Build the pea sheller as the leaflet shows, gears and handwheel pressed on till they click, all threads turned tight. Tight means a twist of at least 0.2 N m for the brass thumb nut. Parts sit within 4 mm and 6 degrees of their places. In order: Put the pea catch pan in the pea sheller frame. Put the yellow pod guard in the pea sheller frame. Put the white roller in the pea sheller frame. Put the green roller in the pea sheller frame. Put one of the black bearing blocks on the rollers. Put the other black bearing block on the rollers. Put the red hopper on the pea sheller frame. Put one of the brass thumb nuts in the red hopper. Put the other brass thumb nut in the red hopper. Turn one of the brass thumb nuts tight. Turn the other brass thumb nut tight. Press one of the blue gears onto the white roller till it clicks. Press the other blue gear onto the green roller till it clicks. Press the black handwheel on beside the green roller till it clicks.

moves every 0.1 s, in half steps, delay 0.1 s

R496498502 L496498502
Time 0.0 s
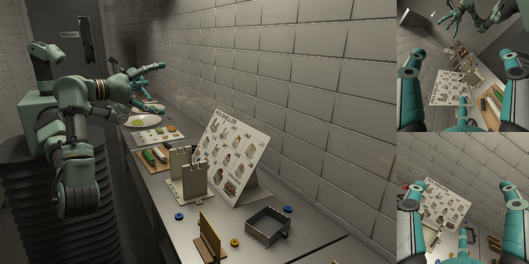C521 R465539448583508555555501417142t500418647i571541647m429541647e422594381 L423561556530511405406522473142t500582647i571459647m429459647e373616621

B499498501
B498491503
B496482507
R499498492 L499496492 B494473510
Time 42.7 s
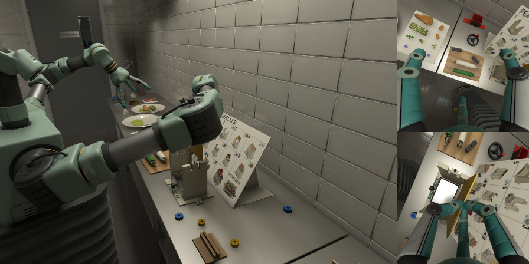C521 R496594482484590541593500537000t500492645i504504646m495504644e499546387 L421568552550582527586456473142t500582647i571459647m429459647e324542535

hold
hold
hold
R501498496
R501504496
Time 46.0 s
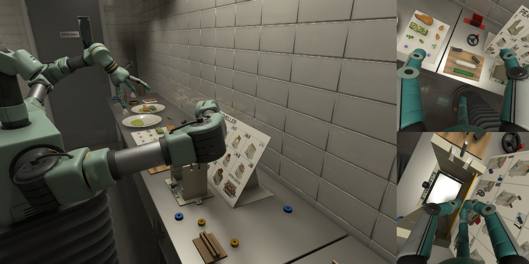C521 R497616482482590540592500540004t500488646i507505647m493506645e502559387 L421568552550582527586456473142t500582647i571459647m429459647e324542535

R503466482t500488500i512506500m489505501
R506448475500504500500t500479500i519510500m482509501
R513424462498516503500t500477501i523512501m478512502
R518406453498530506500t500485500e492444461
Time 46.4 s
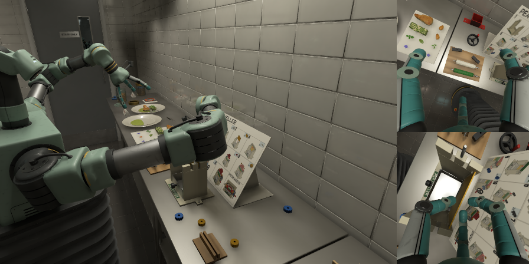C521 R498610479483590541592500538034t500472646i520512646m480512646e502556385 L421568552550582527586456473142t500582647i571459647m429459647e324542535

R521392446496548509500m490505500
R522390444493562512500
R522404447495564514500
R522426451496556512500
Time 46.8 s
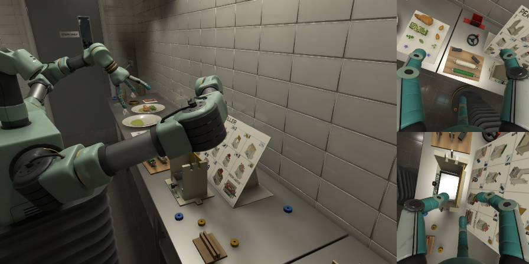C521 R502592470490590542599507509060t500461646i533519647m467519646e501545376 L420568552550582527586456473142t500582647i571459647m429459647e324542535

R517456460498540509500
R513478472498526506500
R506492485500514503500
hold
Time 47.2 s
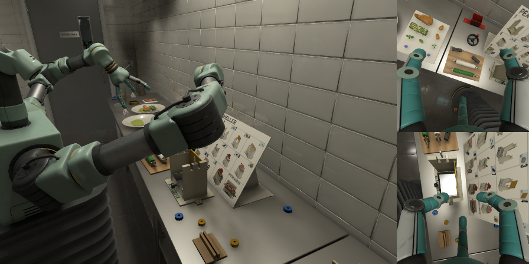C521 R505584464495590543598512485061t500461646i533519647m467519646e499540370 L421568552550582527586456473142t500582647i571459647m429459647e324542535

hold
hold
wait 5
B500501499
R497498498 B500506497
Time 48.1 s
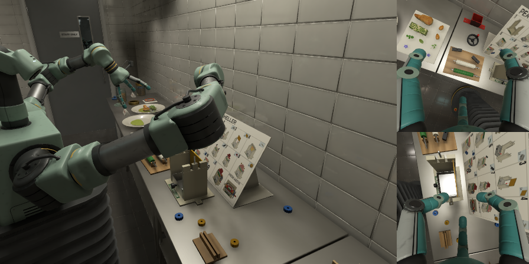C521 R506584464496590543598512484061t500461646i533519647m467519646e499540369 L421568552550582527586456473142t500582647i571459647m429459647e324542535

B500512494
B500520491
R494496505498500499500 B500526487
B500533484
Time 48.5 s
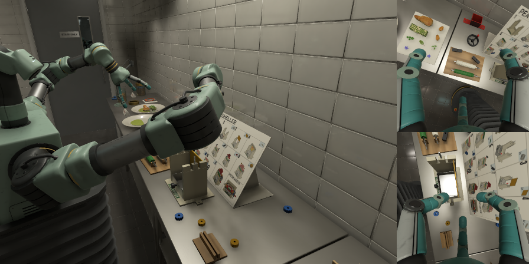C521 R504584464496590544598512483061t500461646i533519647m467519646e495540370 L421567554550582527586457472142t500582647i571459647m429459647e323542540

B501538481
B501544479
B501549476
B501554474
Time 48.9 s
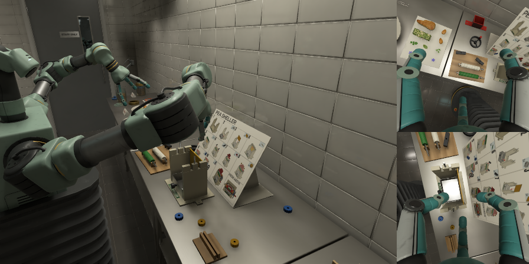C521 R497584470499590543597512477061t500461646i533519647m467519646e484540376 L418567564552582524584456467142t500582647i571459647m429459647e321542554

B501558472
B502561470
B502564468
B502567467
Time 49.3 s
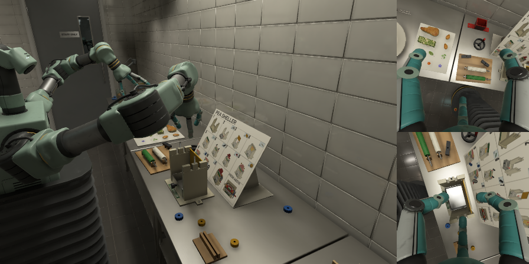C521 R488584479502590543595512470061t500461646i533519647m467519646e467540386 L417567578554582519581456461142t500582647i571459647m429459647e319542577

B502569466
B502570466
B502571466
B502570466
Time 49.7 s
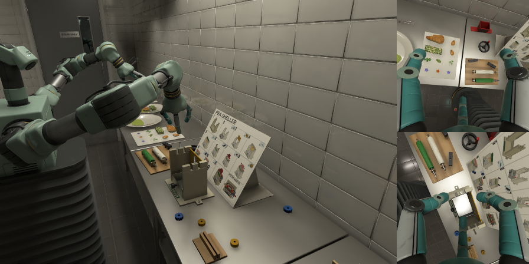C521 R476584492507590542591512459061t500461646i533519647m467519646e442540404 L416568599556582513576456452142t500582647i571459647m429459647e319542611

B502569466
B502568467
B502566468
B502563469
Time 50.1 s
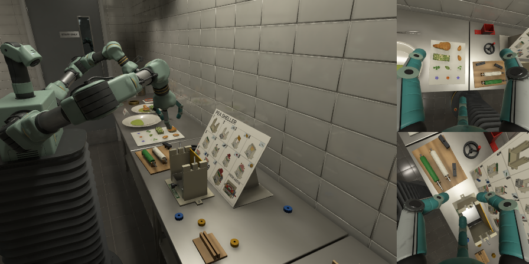C521 R467584503511590541587512452061t500461646i533519647m467519646e429540416 L417568615557582508572456446142t500582647i571459647m429459647e321542631

B501559470
B501555473
B501551475
B501546478
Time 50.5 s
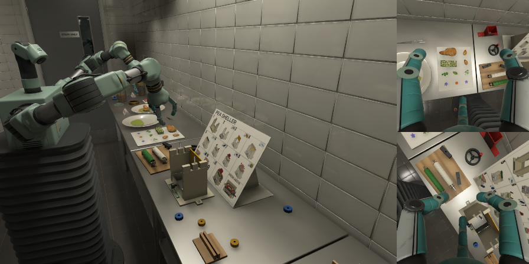C521 R459584516515590540582512444061t500461646i533519647m467519646e411540434 L420568632557582503566456439142t500582647i571459647m429459647e327542660

B501540480
B501534483
B500528486
B500522489
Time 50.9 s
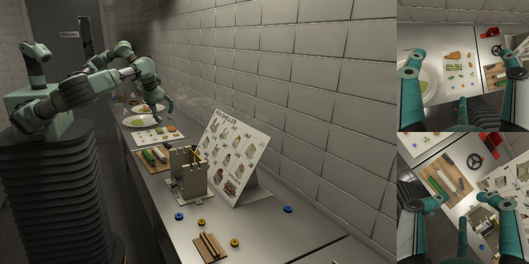C521 R456584523517590539579512440061t500461646i533519647m467519646e405540442 L423568641557582500563456436142t500582647i571459647m429459647e330542671

B500516493
B500509496
hold
hold
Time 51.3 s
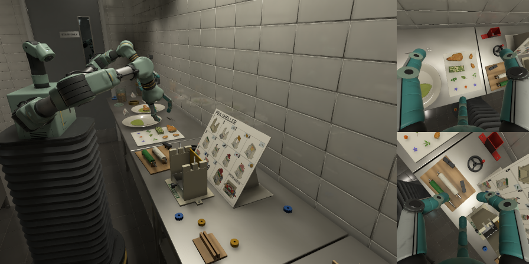C521 R454584526518590539577512438061t500461646i533519647m467519646e401540446 L424568645557582499561456434142t500582647i571459647m429459647e332542677

hold
hold
hold
hold
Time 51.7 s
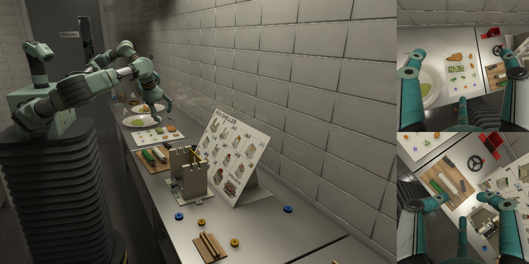C521 R454584525518590539577512438061t500461646i533519647m467519646e401540447 L424567644557582499561456434142t500582647i571459647m429459647e332542677

hold
hold
hold
R495502506498510506500
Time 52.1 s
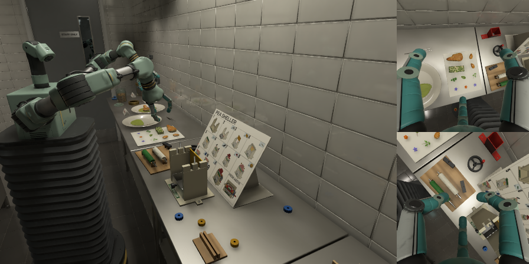C521 R454584526518590539577512438061t500461646i533519647m467519646e401540447 L424568645557582499561456434142t500582647i571459647m429459647e332542678

R491510518498524513500
R486526535495546526500
R485544546492566537500
R483564552488582543500
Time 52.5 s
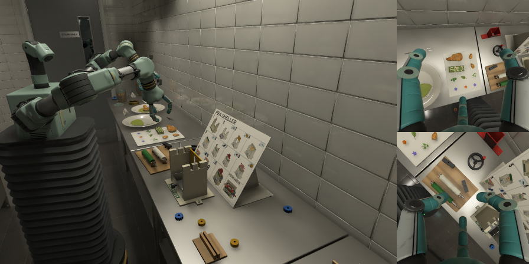C521 R453586528516592536568516428061t500461646i533519647m467519646e403539450 L424568644557582499561456434142t500582647i571459647m429459647e332542678

R483578552484592545500
R482586547480596543500
R484588541478600539500
R485590536475600534500
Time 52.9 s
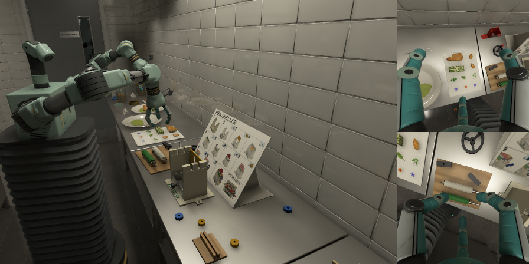C521 R450599537505598521517520403061t500461646i533519647m467519646e409540465 L424568645557582499561456434142t500582647i571459647m429459647e332542677

R485592534473602530500
R484592531469600524500
R485592526467598520500
R484586521468590516500
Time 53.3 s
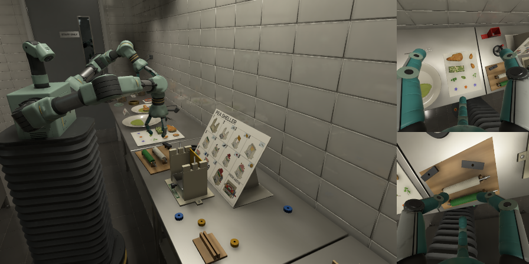C521 R448616544493600505455501410061t500461646i533519647m467519646e415546481 L424568644557582499561456434142t500582647i571459647m429459647e332542678

R485574516470578513500
R487554510477558508500
R492534504484538505500
R494516501492520501500
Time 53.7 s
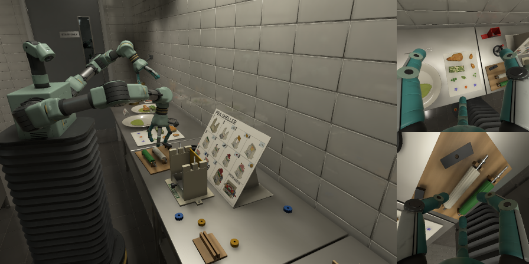C521 R445630547483598492419482444061t500461646i533519647m467519646e417554494 L424568645557582499561456434142t500582647i571459647m429459647e332542677

hold
R497500498
hold
hold
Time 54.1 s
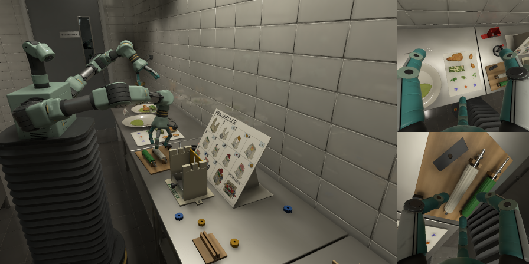C521 R445632547482598490415479452061t500461646i533519647m467519646e417556496 L424568644557582499561456434142t500582647i571459647m429459647e332542677

R496504495
R495512494
R493522492
R494530491
R493534490
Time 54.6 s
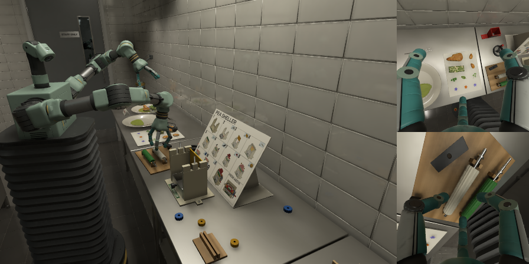C521 R444635547482598490415479452061t500461646i533519647m467519646e418557496 L424568645557582499561456434142t500582647i571459647m429459647e332542677

R492534491
R490532493
R492528494
R494524495
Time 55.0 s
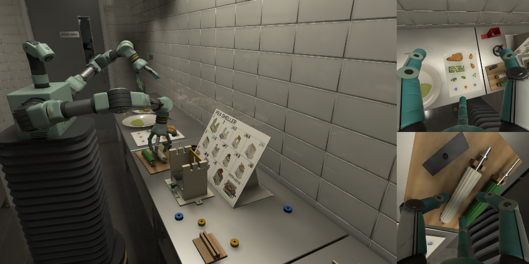C521 R443642546482598490415479452061t500461646i533519647m467519646e418561495 L424568644557582499561456434142t500582647i571459647m429459647e332542677

R494516495
R495508496
hold
hold
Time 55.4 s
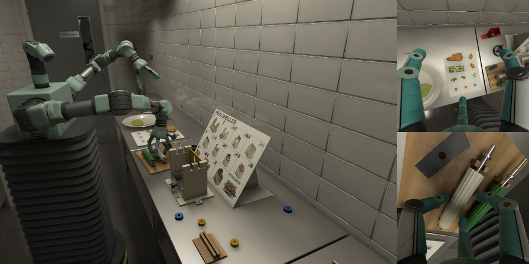C521 R443645545482598490415479452061t500461646i533519647m467519646e419563494 L424568644557582499561456434142t500582647i571459647m429459647e332542677

hold
Rt500504500i496498499m503498500
Ri495497499m504498500
Rt500504500i495497500m504498500
Rt500504500i496498500m504498500
Rt500504500i496498500m504498500
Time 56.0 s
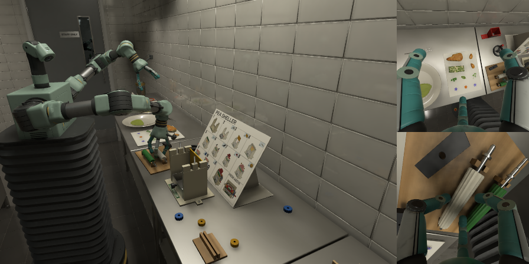C521 R443645545482598490415479452053t500465646i529517646m470517646e419563494 L424568645557582499561456434142t500582647i571459647m429459647e332542677

Rt500504500i496498500m504498500
Rt500504500i496498500m504498500
Rt500499500i496498500m504498500
Ri496498500m504498500
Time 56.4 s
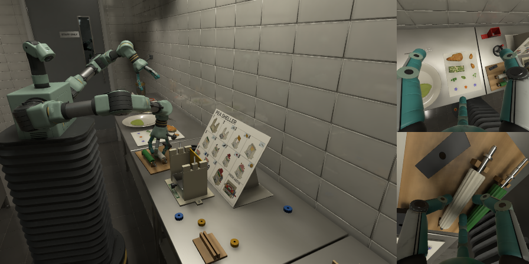C521 R443645545482598490415479452043t500469647i525514646m474515646e419563494 L424568645557582499561456434142t500582647i571459647m429459647e332542677

Ri496498500m504498500
Ri496498500m504498500
Ri496498500m504498500
Ri496498500m504497500
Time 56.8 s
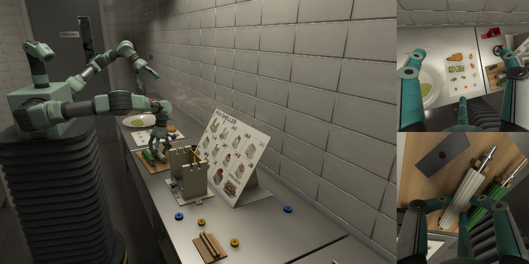C521 R443645545482598490415479452038t500467647i520512646m479513646e419563494 L424568644557582499561456434142t500582647i571459647m429459647e332542677

Ri496497500m504497500
Ri496497500m504497500
Ri496497500m504498500
Ri496497500m504498500
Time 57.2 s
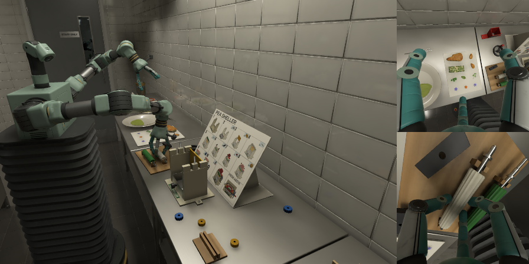C521 R443645545482598490415479452031t500467647i516509647m484510647e419563494 L424568644557582499561456434142t500582647i571459647m429459647e332542677

Ri495497500m504497500
Ri495497500m504497500
Ri494496499m505497500
Ri494496499m503498500
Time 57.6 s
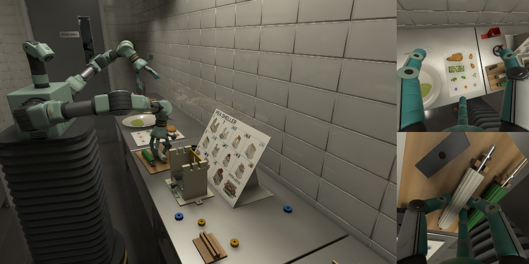C521 R443645545482598490415479452026t500466647i512508648m487508647e419563494 L424568644557582499561456434142t500582647i571459647m429459647e332542677

Rt500501500i494496499m500499499
Ri494495499
Rt500505499i494495496m507495497
Rt500509497i490492492m512492494
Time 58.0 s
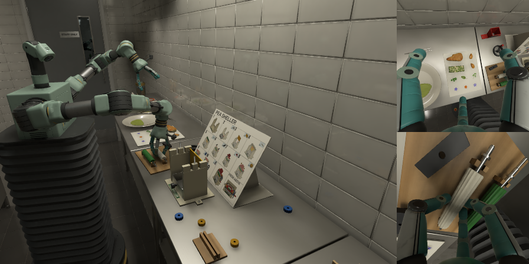C521 R443645545482598490415479452023t500466647i508506648m488507647e419563494 L424568644557582499561456434142t500582647i571459647m429459647e332542677

Rt500513496i486490489m516491491
hold
hold
hold
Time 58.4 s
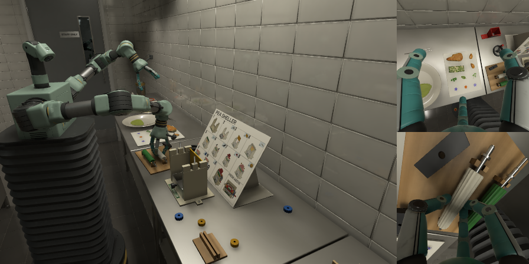C521 R443645545482598490415479452017t500467646i506506646m493506645e419563494 L424568644557582499561456434142t500582647i571459647m429459647e332542677

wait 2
R498492499
R498486499
R498470499
R497458498
R497452498
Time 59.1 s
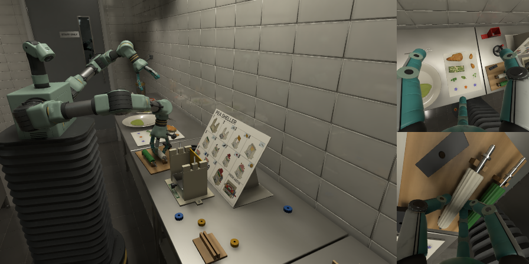C521 R443643545482598490415479452017t500467647i506505646m494505645e419562494 L424568644557582499561456434142t500582647i571459647m429459647e332542677

R495458496
R497472498
hold
hold
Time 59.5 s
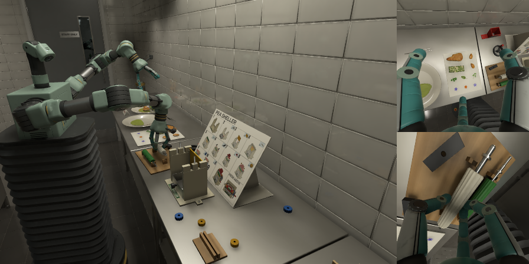C521 R443636545482598490415479452017t500467647i505505646m494505645e418558493 L424568644557582499561456434142t500582647i571459647m429459647e332542678

hold
R509484492502500497500
R522468484504500491500
R546442472509502482500
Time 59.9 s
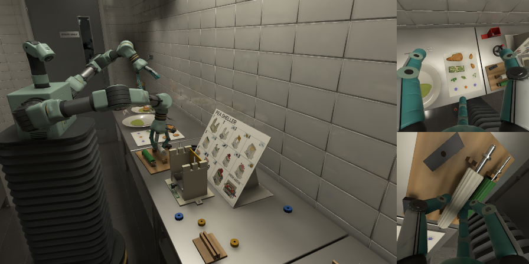C521 R443636545482598490415479452017t500467647i505505646m494505645e418557493 L424568645557582499561456434142t500582647i571459647m429459647e332542677

R564422461512502474500
R581406449517502468500
R587398441516502465500
R586396435518502463500
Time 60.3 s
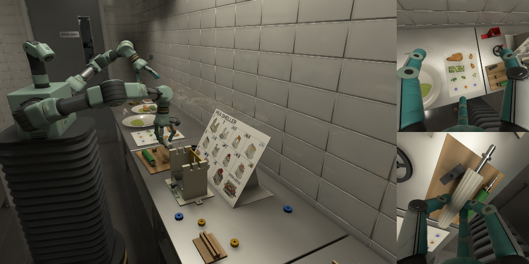C521 R454624540495600496413494452017t500467647i505505646m494505645e416550485 L424568644557582499561456434142t500582647i571459647m429459647e332542677

R584396431518502463500
R582396424518502463500
R581400419518502463500
R577404411519502464500
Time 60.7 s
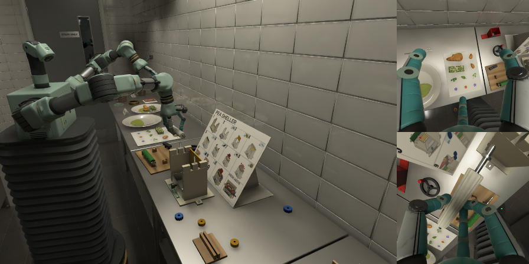C521 R471606529517598507414519453017t500467647i505505646m494505645e412543472 L424568644557582499561456434142t500582647i571459647m429459647e332542678

R575410404520502463500e474492425
R571420393520502463500e473502420
R564434385519502462500e471514416
R551464376518502463500e466534402
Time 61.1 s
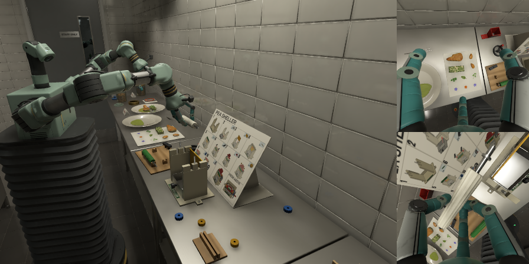C521 R485591513538591518420542458017t500467647i505505646m494505645e407541458 L424568644557582499561456434142t500582647i571459647m429459647e332542678

R536496372518502463500
R513538380519502464500
R493570392518500466500
R476588419518500469500
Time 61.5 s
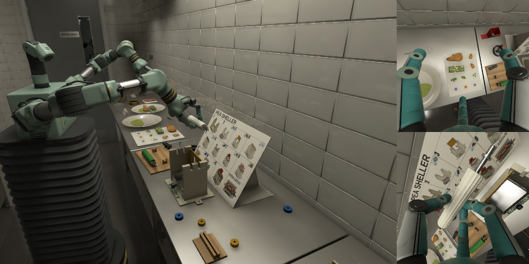C521 R494588492557577527431563465017t500467647i505505646m494505645e400548438 L424568644557582499561456434142t500582647i571459647m429459647e332542678

R468590443516500472500
R468578466512500477500
R471564478510500483500
R478544489507500488500
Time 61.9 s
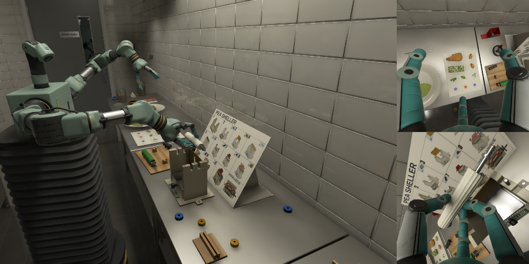C521 R490604479570563534443577472017t500467647i505505646m494505645e389564422 L424567644557582499561456434142t500582647i571459647m429459647e332542678

R484530495506500492500
hold
hold
hold
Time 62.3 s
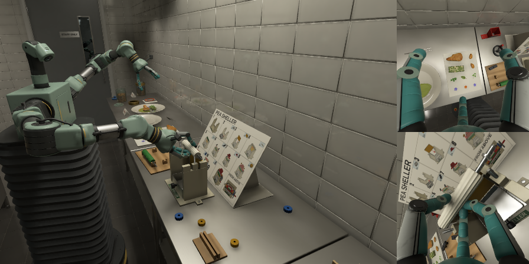C521 R488610478573558536448582475017t500467647i505505646m494505645e386569418 L424568644557582499561456434142t500582647i571459647m429459647e332542678

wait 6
R496498499
R497500498
R495504496
R497510498
